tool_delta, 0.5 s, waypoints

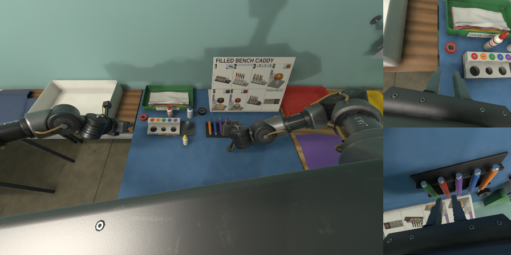R 197 649 401, 0 71 70, -100 0 0, 21. L -317 596 374, 13 82 56, 98 -1 -22, 28. Camera 702, 0 86 51, 100 0 0

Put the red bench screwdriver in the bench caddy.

R521498521 L500500500
